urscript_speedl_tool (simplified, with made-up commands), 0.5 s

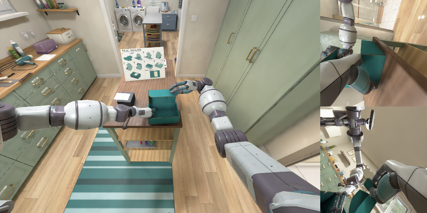R 84 490 591, -93 37 -7, -30 -84 -45, 8, tips 24 49 149, 29 79 154, 6 76 153. L -91 670 576, 10 66 75, -99 9 5, 4, tips 20 -49 152, 29 -73 154, 6 -74 154. Base. Head 0 47. Camera 1546, 0 73 68, 100 0 0

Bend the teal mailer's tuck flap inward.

right: speedl(in_tool([-0.044, -0.022, -0.001, -0.01, 0.00, 0.05]), a=5)
right: rq_move(255)
right: set_thumb([0.002, 0.021, -0.004])
right: set_index([-0.001, -0.016, -0.003])
right: set_middle([0.000, -0.014, 0.000])
left: speedl(in_tool([0.000, 0.000, 0.000, 0.00, 0.00, 0.00]), a=5)
left: rq_move(255)
left: set_thumb([0.000, 0.000, 0.000])
left: set_index([0.000, 0.000, 0.000])
left: set_middle([0.000, 0.000, 0.000])
set_base([0.000, 0.000, 0.000])
set_head([0.00, 0.00])
